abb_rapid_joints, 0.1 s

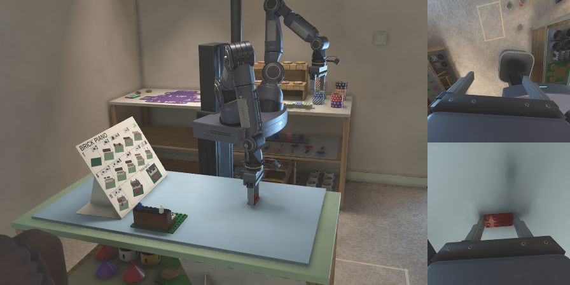R joints 40 47 -10 112 -44 10 -17, 306 -429 26, 0 0 -100, 24 -97 0, 63. L joints 25 -9 20 132 -21 56 7, 272 264 317, 0 0 -100, 0 -100 0, 110. Torso joints 582. Base. Camera 1016 -1683 719, -55 78 -31, 82 57 -3
T_ROB_R: MoveAbsJ [39.5,46.8,-9.6,112.1,-43.7,9.7,-16.8], vmax, fine, tool0;
T_ROB_R: g_MoveTo 62.8;
T_ROB_L: MoveAbsJ [25.0,-8.6,20.5,132.0,-20.6,56.1,6.8], vmax, fine, tool0;
T_ROB_L: g_MoveTo 110.0;
Set_torso [582.1];
Set_base [0.0,0.0,0.0];

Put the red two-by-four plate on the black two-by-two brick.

T_ROB_R: MoveAbsJ [40.5,44.6,-8.5,113.0,-42.9,11.2,-16.9], vmax, fine, tool0;
T_ROB_R: g_MoveTo 51.5;
T_ROB_L: MoveAbsJ [25.0,-8.6,20.4,132.1,-20.5,56.1,6.8], vmax, fine, tool0;
Set_base [-0.1,0.0,0.0];
